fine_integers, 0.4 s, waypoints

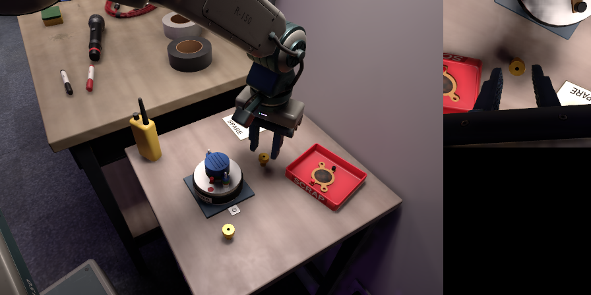R 621 -120 52, 0 0 -100, -32 95 0, 34. Base. Camera 281 -396 511, 44 53 -73, 75 -66 -2
62093,-11966,5161,-5027,30978,19,3429,0,0,0

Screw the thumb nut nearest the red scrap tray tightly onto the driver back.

62097,-12028,3195,-4919,31038,83,3429,-23,0,-9
